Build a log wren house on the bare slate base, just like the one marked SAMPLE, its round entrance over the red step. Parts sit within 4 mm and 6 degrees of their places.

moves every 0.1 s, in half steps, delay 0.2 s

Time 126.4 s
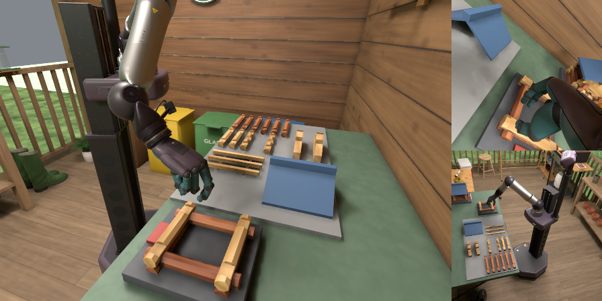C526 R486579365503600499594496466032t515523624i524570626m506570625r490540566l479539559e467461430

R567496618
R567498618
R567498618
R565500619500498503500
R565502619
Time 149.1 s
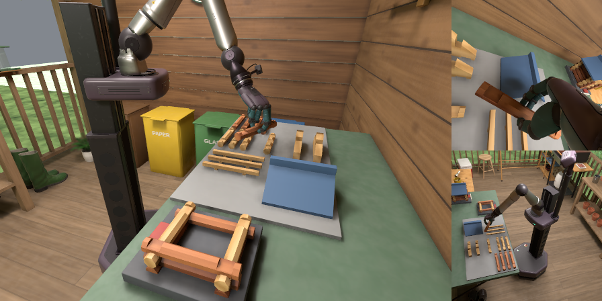C526 R526567426500600500559500419021t515528624i524564626m506564625r490542556l478542551e479443488

R447502376500546500500
R447504379500546500500
R447506381500546500500t504521493r499501500e525534450
R449508383497546500500e525538450
R449510383497546500500e526544446
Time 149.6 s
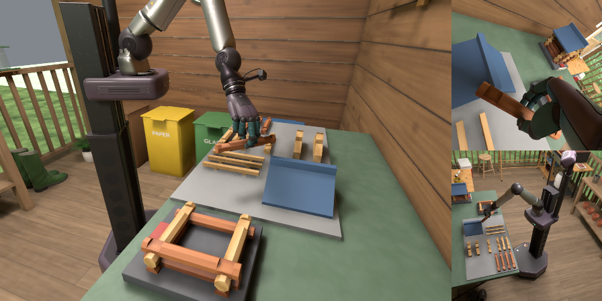C526 R515568398500600501528501404021t515528624i524564626m506564625r490542556l478542551e483449476

R450512384497548500500
R449516383500548500500
R449522383500546500500
R449528383500544500500
R451536387499542499500
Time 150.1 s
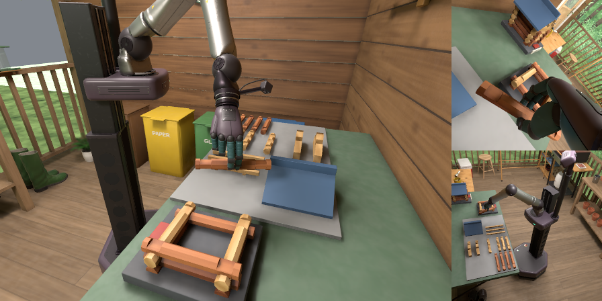C526 R504572372500600500493500400021t516528624i524564626m506564625r490543556l478542551e488459462

R457542406499534499500
R469544435500524500500
R481536464499514501500
R492520485
hold
